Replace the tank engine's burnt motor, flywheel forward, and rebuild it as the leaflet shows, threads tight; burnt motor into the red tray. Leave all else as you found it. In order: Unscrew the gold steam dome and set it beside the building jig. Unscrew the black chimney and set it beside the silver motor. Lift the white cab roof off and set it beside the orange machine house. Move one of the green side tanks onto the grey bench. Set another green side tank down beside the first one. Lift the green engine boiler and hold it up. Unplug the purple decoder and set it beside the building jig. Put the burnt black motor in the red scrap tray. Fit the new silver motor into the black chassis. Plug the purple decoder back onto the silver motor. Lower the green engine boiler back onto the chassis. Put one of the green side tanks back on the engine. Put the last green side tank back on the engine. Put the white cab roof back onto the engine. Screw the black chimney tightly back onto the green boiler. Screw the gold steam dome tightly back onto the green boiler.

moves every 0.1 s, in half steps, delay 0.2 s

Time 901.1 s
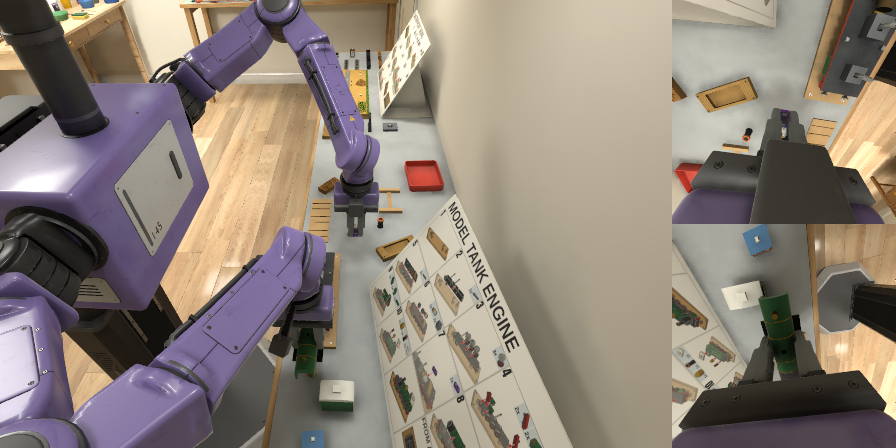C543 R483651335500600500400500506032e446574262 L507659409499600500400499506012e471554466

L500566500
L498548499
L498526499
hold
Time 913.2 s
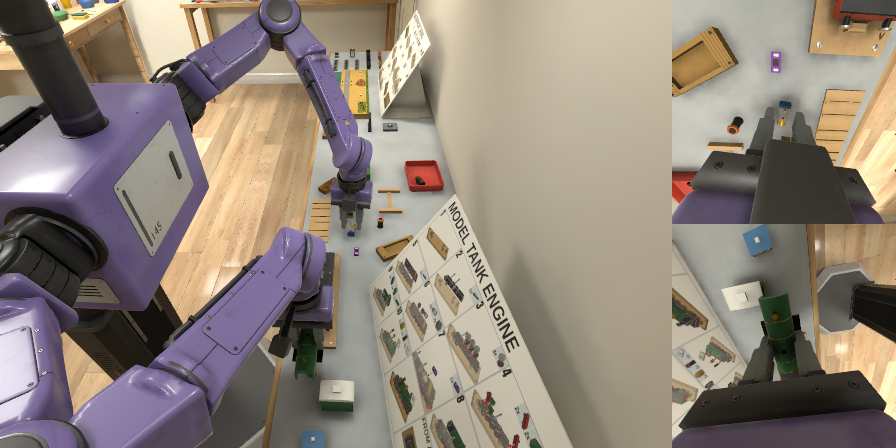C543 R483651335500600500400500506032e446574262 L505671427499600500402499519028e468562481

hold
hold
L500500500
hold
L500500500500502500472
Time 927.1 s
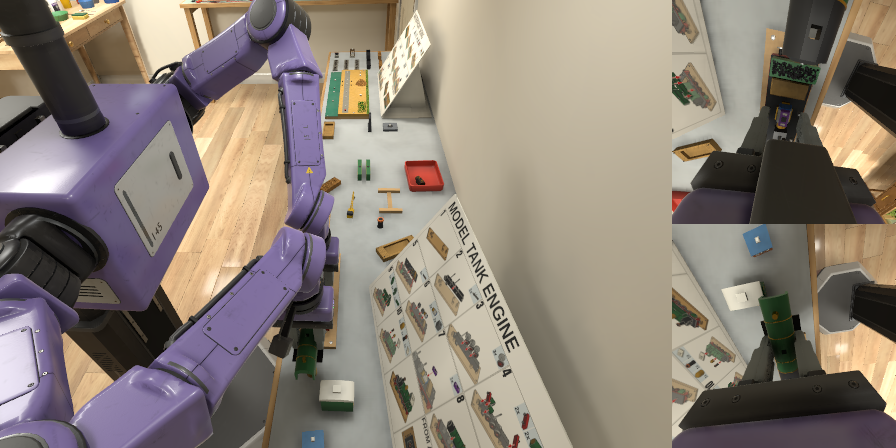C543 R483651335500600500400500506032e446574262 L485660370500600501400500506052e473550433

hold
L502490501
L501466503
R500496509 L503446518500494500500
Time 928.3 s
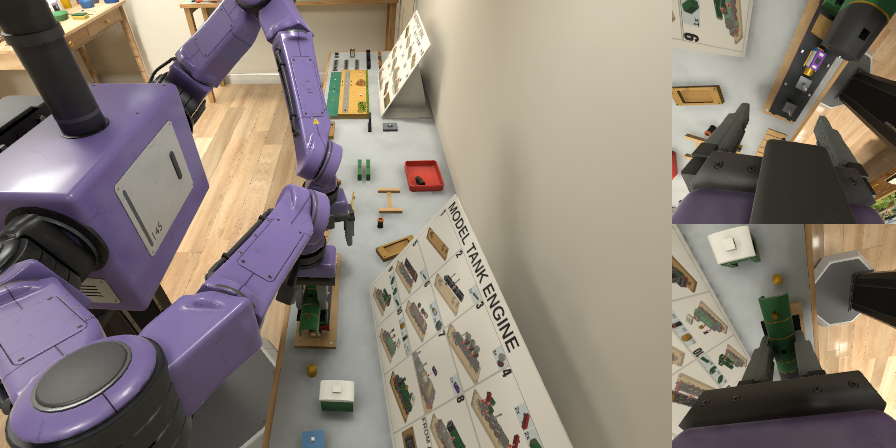C543 R484645355500600499400500506032e459568278 L490649394500600500403500477094e466541454

R504528599e540514592 L525504629502452501500
R503562564e531534563 L525502629500452500500
R504576530e521542535 L526502628502452501500
R501566510e514540515 L524502627502454501500
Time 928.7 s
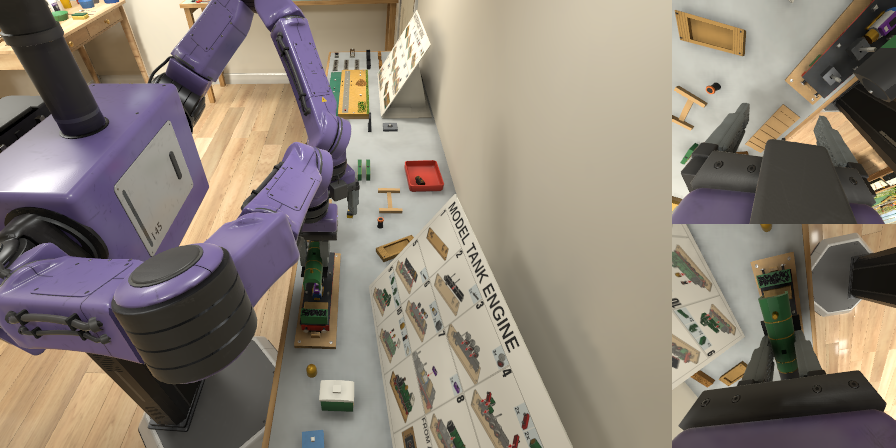C543 R485643376500600499400500506032e468566297 L494649415500600500412500452094e459540468

R500540500e507524504 L524502627502454501500
L525504629503454499500
L526504632503452499500
L526502632503452499500
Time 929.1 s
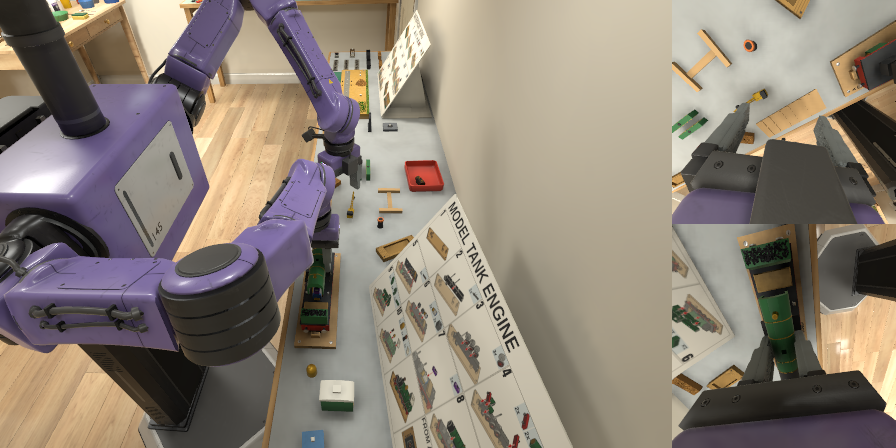C543 R486655380500600500400500506032e471572302 L499650437500600499429499430094e451541480

L527502630502452501500
L525502629502452501500e473516535
L527504630502452501500e478520534
L526506632503452499500e485522531
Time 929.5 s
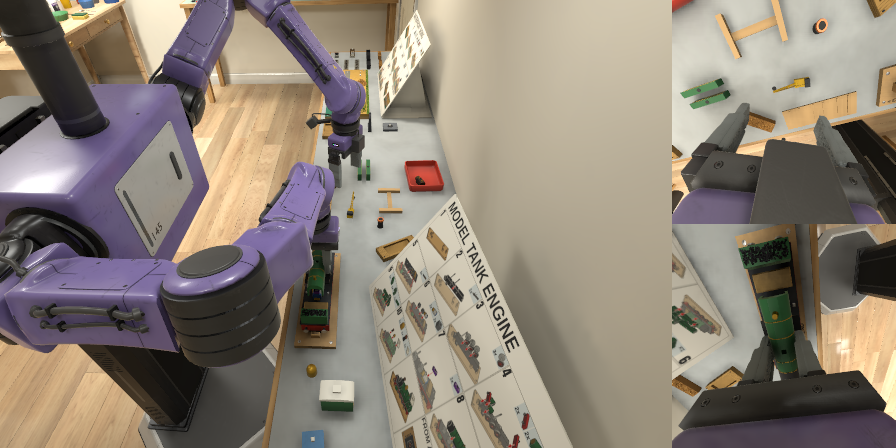C543 R485655380500600500400500506032e471573302 L503650459500600500451500413094e444543488

L526512632503452499500e493524524
L523524621503456499500e504530521
L518550598502466501500
L512570567502476501500
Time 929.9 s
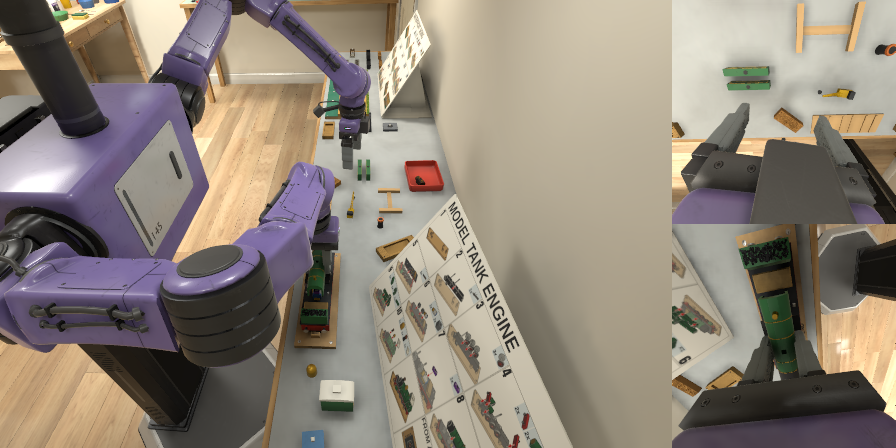C543 R485655380500600500400500506032e471573302 L508651483500600500480500402094e441548494

L507578536
L503566515
L500540504
hold
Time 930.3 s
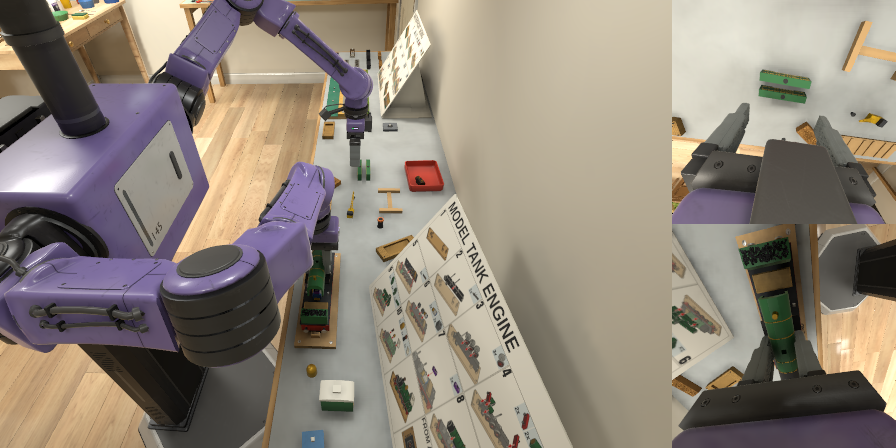C543 R485655380500600500400500506032e471573302 L510661494499600500494500400094e445553496

hold
hold
hold
hold
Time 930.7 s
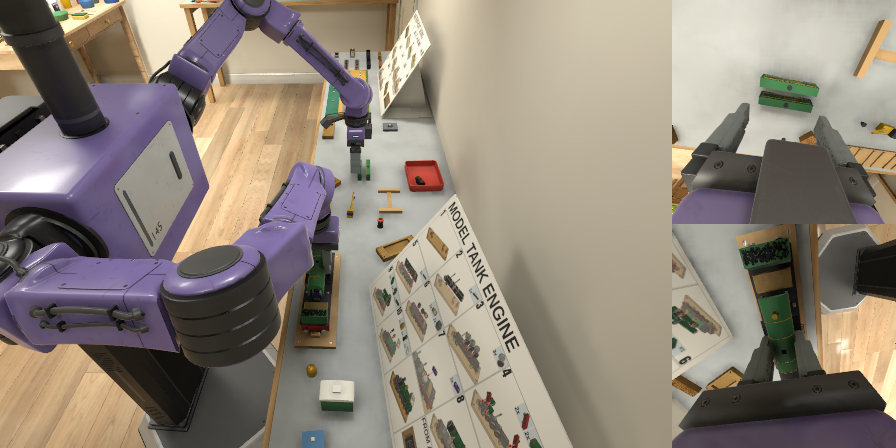C543 R485655380500600500400500506032e471573302 L511666494499600500494500400094e447556496

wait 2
R502500501500498500500
R502502501
R502506501
R500510500
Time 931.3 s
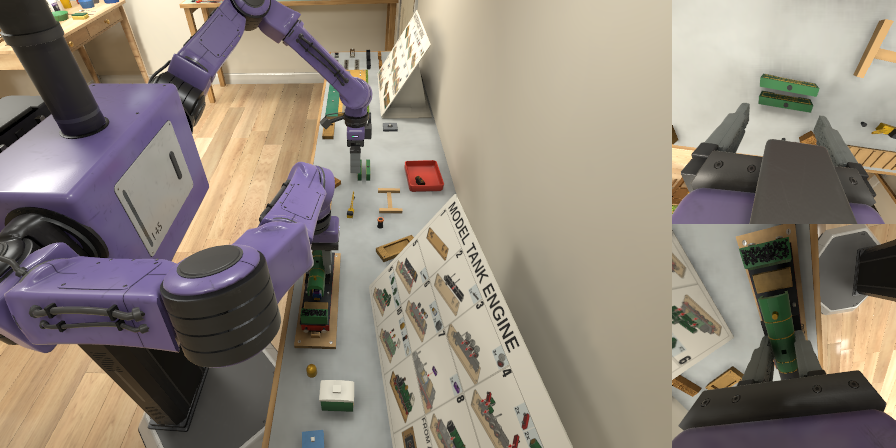C543 R486655380500600500400500506032e471573302 L510666494500600500494500400094e447556496

R500512500
R500512500
R500510500
R500510500
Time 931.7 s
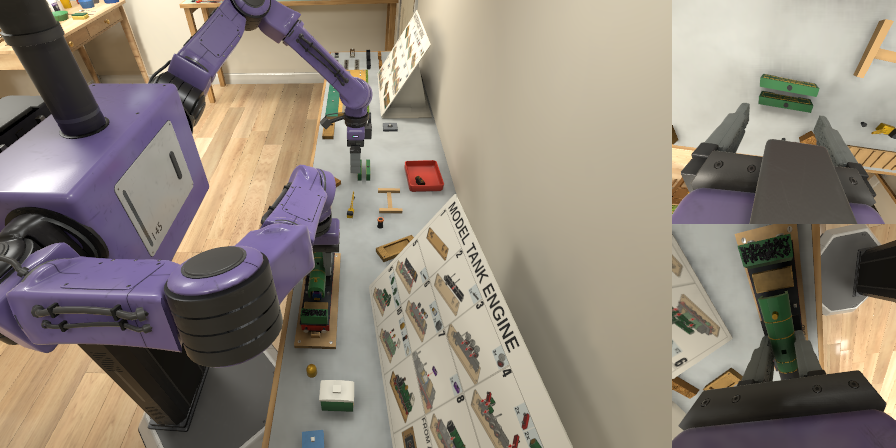C543 R486657380500600500400500505032e472574302 L511666494500600500494500400094e447556496

R500512500
R500512500
R500512500
R500512500
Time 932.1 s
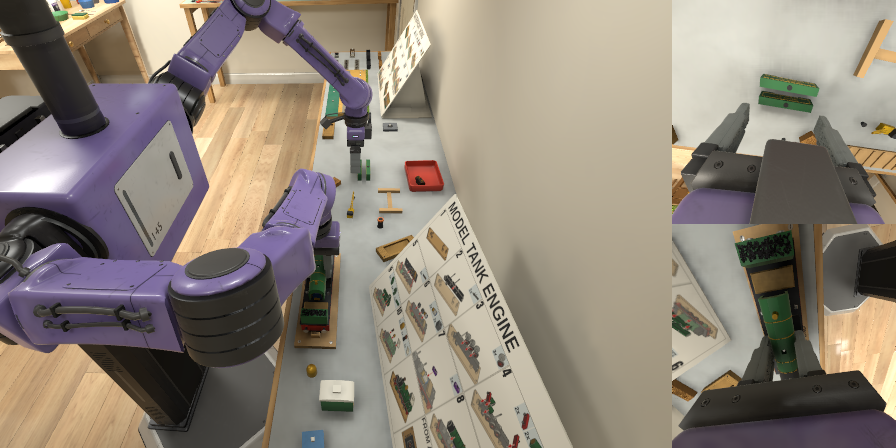C543 R486659380500600500400500505032e472575303 L511666494500600500494500400094e447556496

R500512500
R500510500
hold
hold
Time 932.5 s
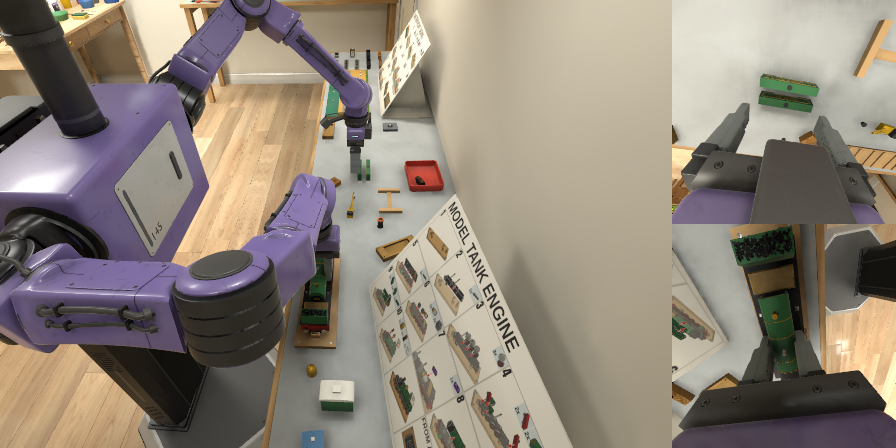C543 R486661380500600500400500505032e472576303 L510666494500600500494500400094e447556496

R500500500
hold
hold
hold
hold
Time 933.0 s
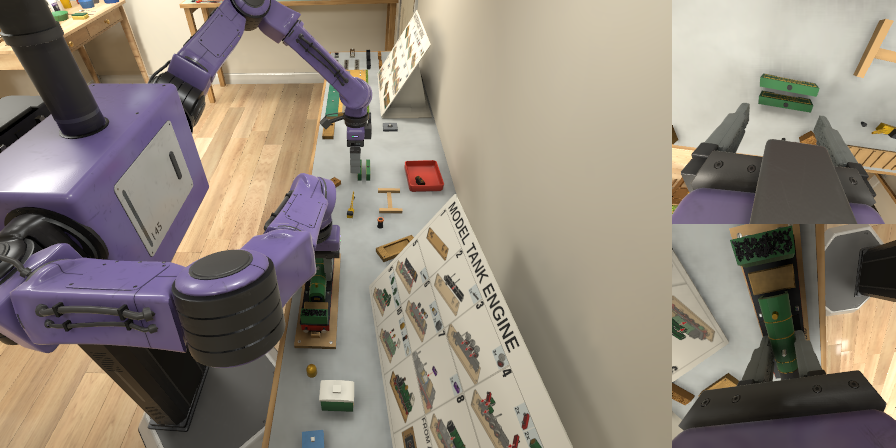C543 R486661380500600500400500505032e472576303 L510666494500600500494500400094e447556496

hold
R500500500500500500540
R500500500500500500540
R500500500500500500540
R500500500500500500512
hold
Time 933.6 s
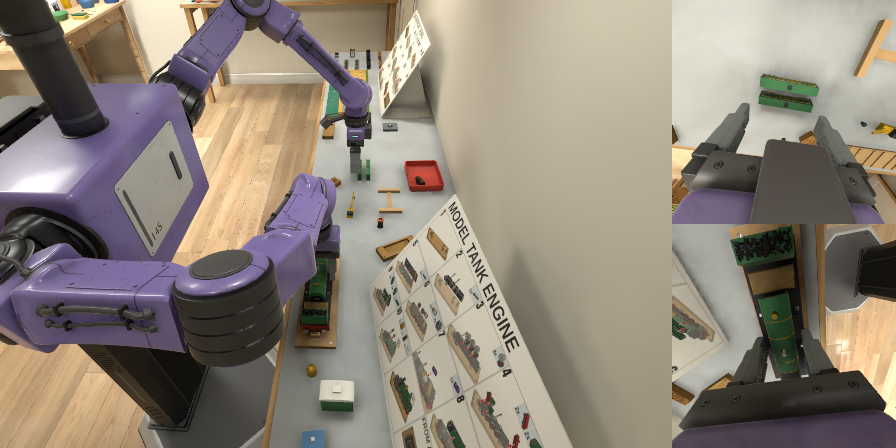C543 R486661380500600500400500505064e472576303 L510666494500600500494500400094e447556496

hold
R498492499 L500506500
R498472499 L503518499
R501448498 L505532499
R503424495e487458486 L504536498
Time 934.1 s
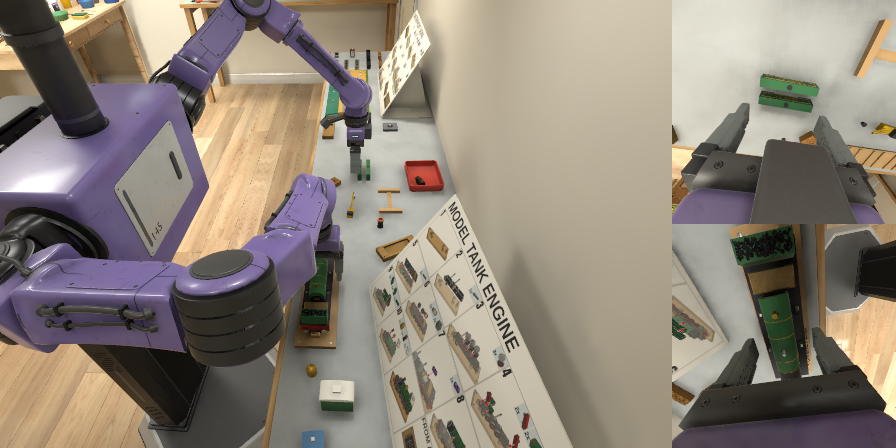C543 R486661380500600500400500505076e472575303 L511666494500600500494500400094e448556496

R505418480e482458471 L503532499
R507434447e474468444
R512464410e467486417
R517496381e458506396
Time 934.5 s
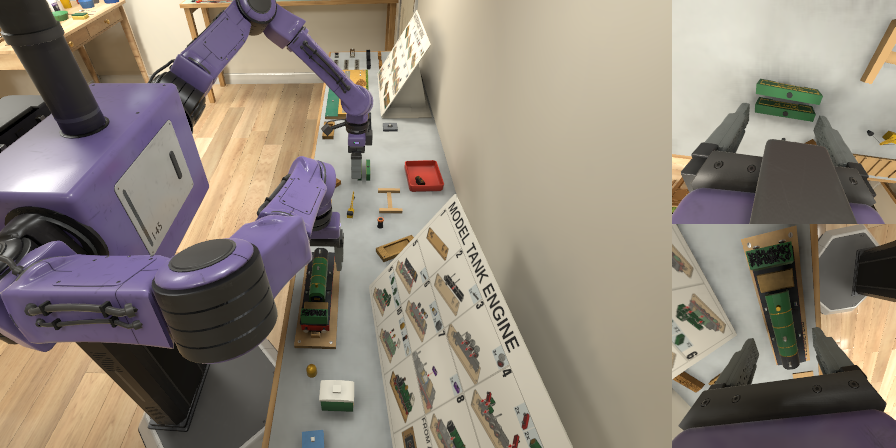C543 R486650379500600500400500505076e470569301 L511672494499600500494500400094e451559496

R522518365e451518389
R523530359e443530389
R522534356e438534398 L500500500
R522536356e433538404
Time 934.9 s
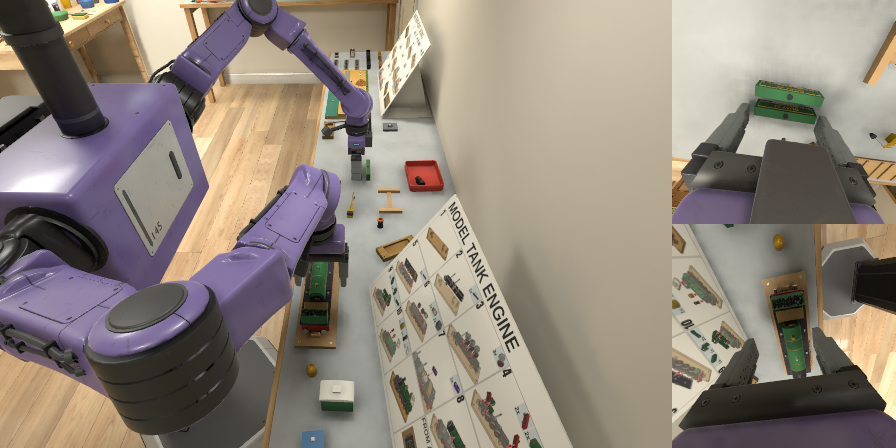C543 R489647362500600501400500505076e464569285 L511673494500600500494500400094e451559496

R521536358e429538414
R520536364
R518530379
R513524404
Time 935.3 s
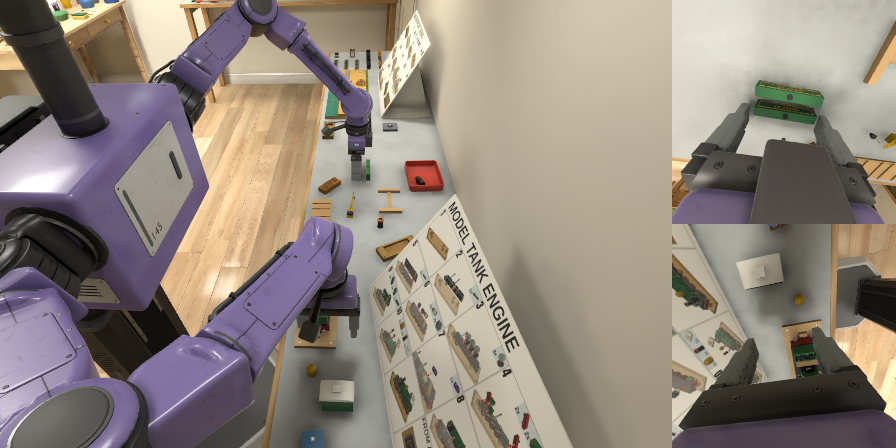C543 R493653338500600501400500505076e452575267 L511673494500600500494500400094e451559496

R509516436
R505510466
hold
hold
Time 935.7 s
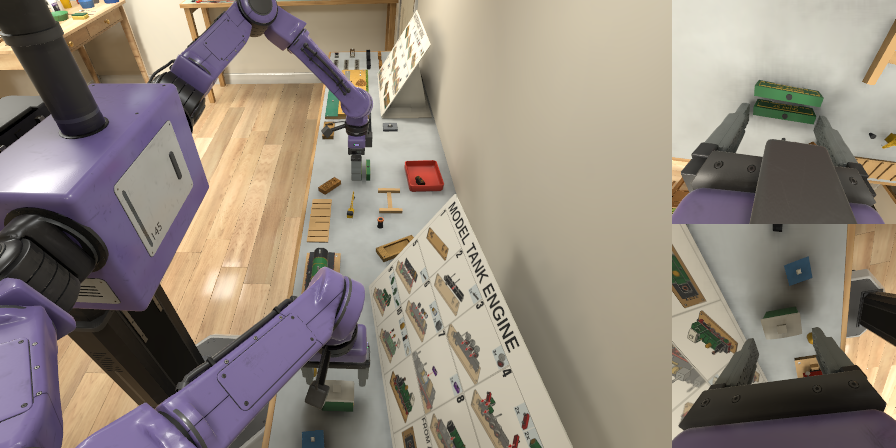C543 R495657320500600501400500505076e443578259 L511673494500600500494500400094e451559496

hold
R498500499
hold
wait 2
L500500500498500499460
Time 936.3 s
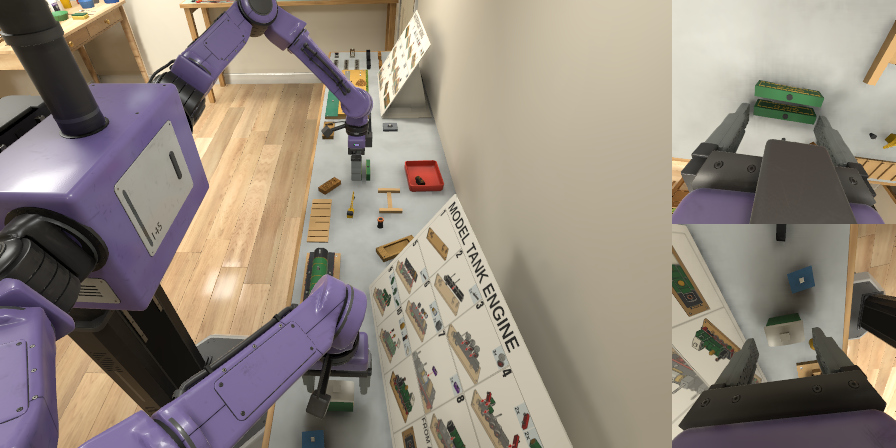C543 R495658318500600500400500505076e442579258 L511673494500600500494500400094e451559496

L500500500498500499460
L500500500500500500460
L500500500500500500490
R500508500 L500494500500500500490
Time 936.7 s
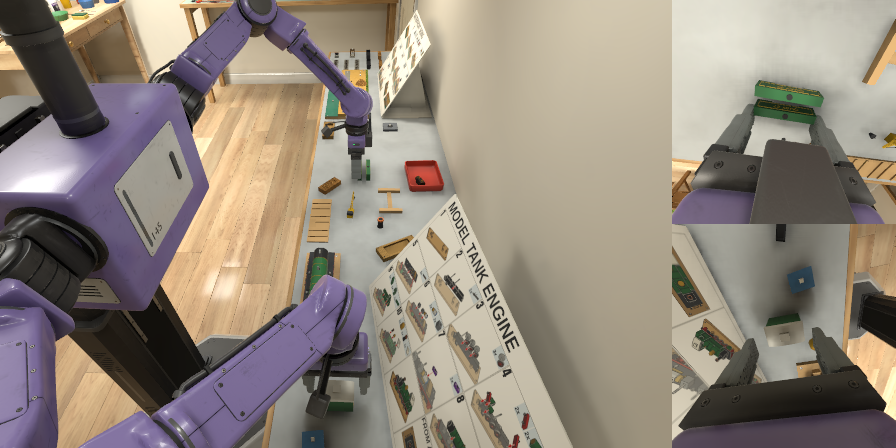C543 R495658318500600500400500505076e442579258 L511673494500600500494500400079e451559496

R498532499 L500480500500500500490
R498552499e508522502 L500456500
R497558498e508528502 L500428500
R497548498 L499406497
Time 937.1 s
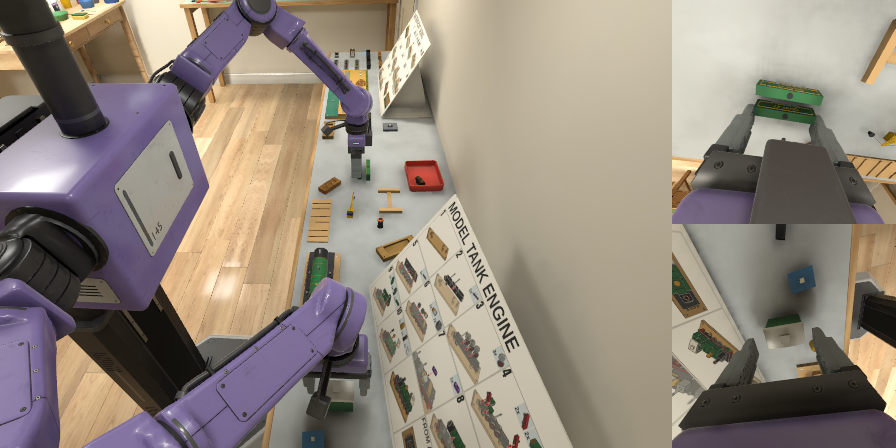C543 R495660318500600500400500505076e442579258 L511671494500600500494500400079e450559496

R498528499 L499394495
L494396483e458450490
R500504500 L486410455
L477432423
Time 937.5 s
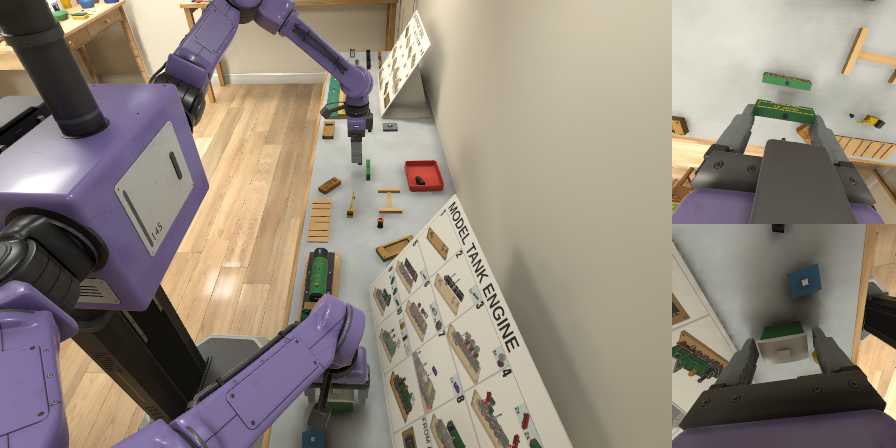C543 R495668318500600500400500505076e444583259 L511655494500600500494500400079e444552495

L468456394
L464474378e493452459
L463486371e501458457
L461492370e505462455
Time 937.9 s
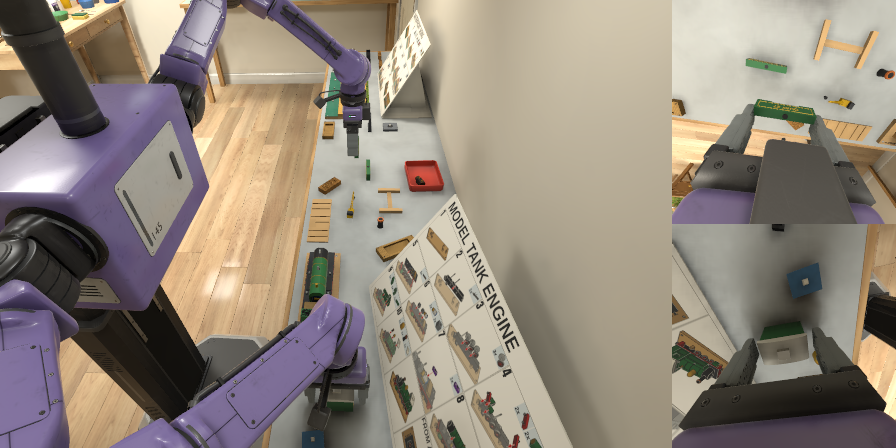C543 R495668318500600500400500505076e444583259 L507644481500600501494501400079e439542490

L461494370e511464449
L461494370
L462492368
L461492367
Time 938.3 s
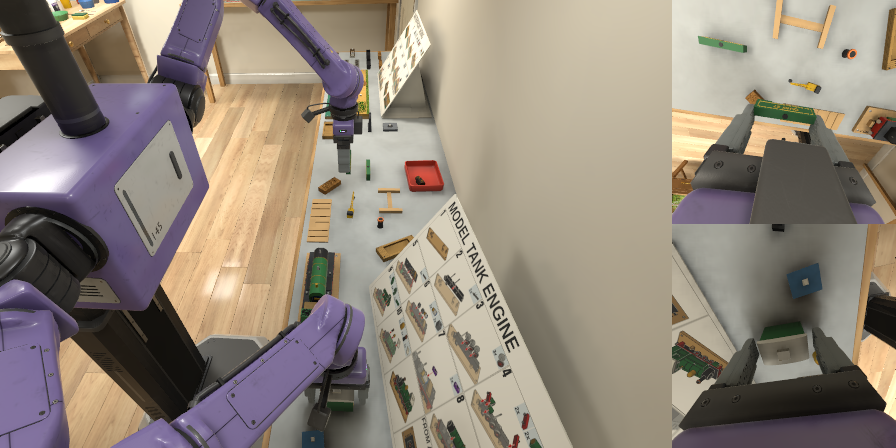C543 R495668318500600500400500505076e444583259 L501643459500600501494501400079e440535482

L460492369e517472434
L460492369e518476432
L461492370e517480429
L462494368497502501500e516484424
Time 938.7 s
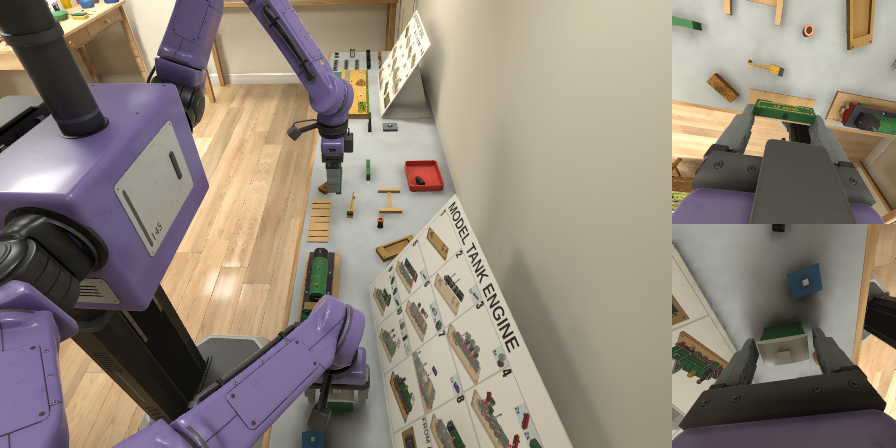C543 R495668318500600500400500505076e444583259 L494641437500600501494501400079e443529470

L462492368e515486421
L462492368e513490420
L461492367e513492417
L461494367e511496416
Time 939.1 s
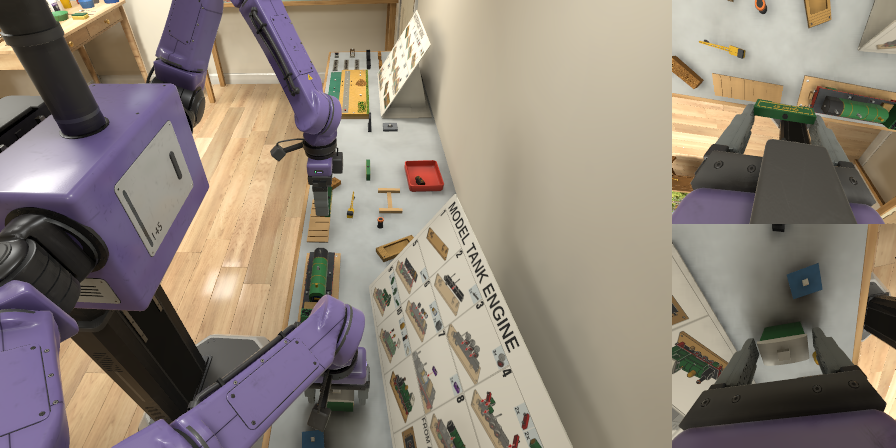C543 R495668318500600500400500505076e444583259 L488640415500600501493501400079e445525457

L462494365e509500415
L463502371e510506414
L465518379e515516409
L471542401e521524411
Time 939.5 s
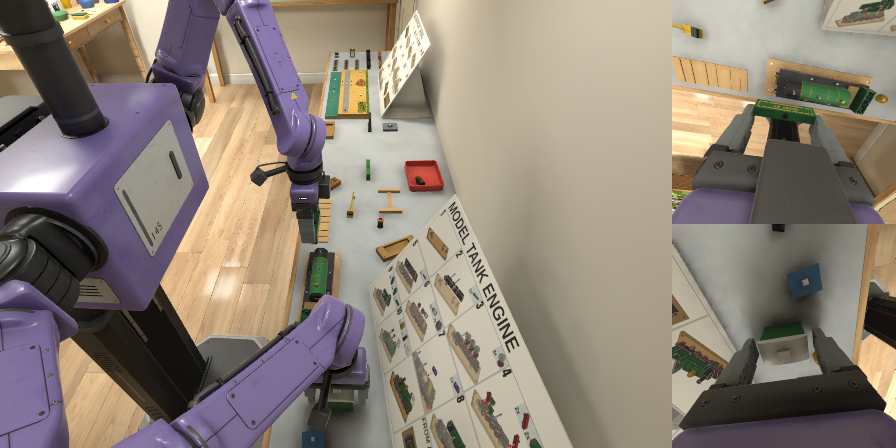C543 R495668318500600500400500505076e444583259 L482639393500600501493501400079e447524442

L482574435e530536418
L491590467e535542430
L497586489e533540445
L500566496498500499500e525532461
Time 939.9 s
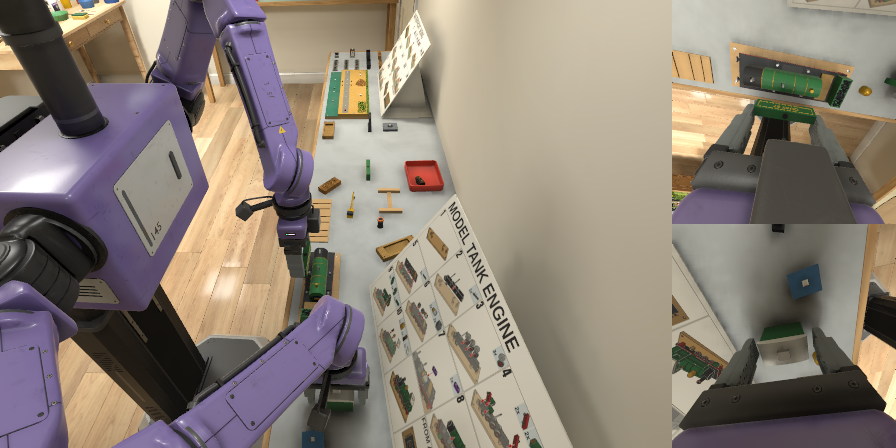C543 R495668318500600500400500505076e444583259 L477647378500600501493501400079e450527427

hold
L498516499
hold
hold
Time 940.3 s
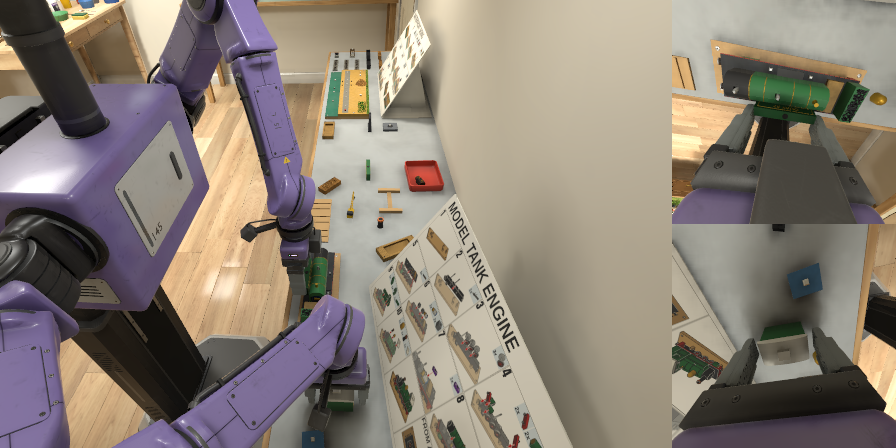C543 R495668318500600500400500505076e444583259 L477658377500600500493500400079e454534419

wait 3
L500500500
L502502501
L503504502
L502506501
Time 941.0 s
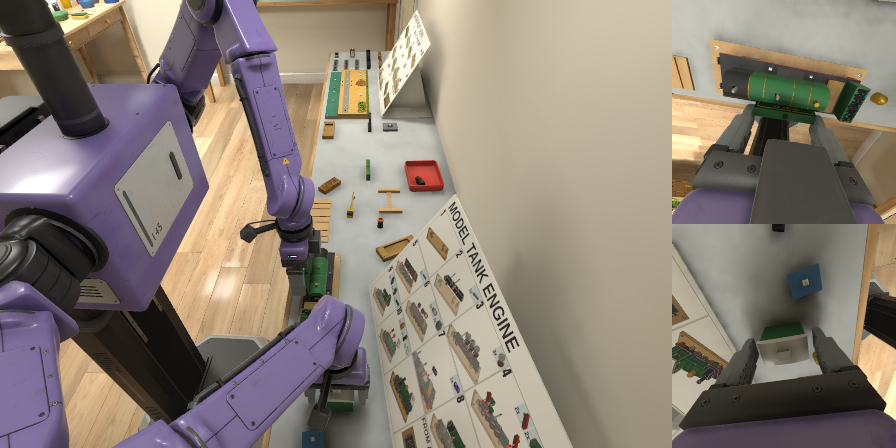C543 R495668318500600500400500505076e444583259 L477658377500600500493500400079e454534419

L502508501
L500510500
L500510500
L500510500
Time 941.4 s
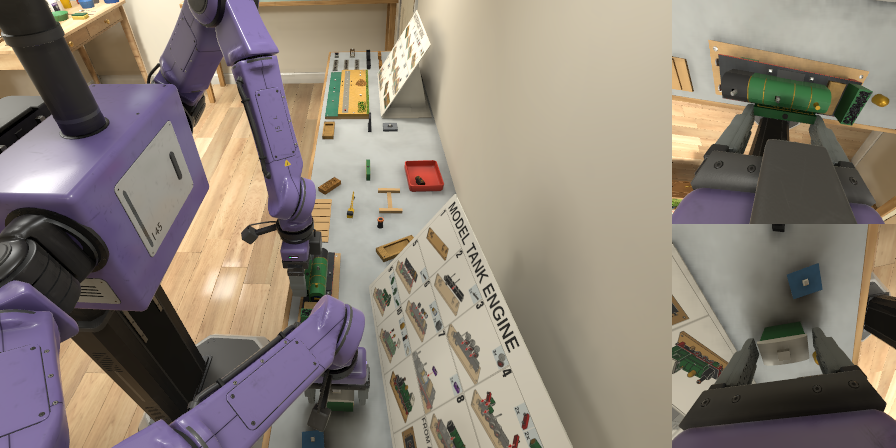C543 R495668318500600500400500505076e444583259 L477659377500600500493500400079e455534419

L500510500
L500512500
L500510500
hold
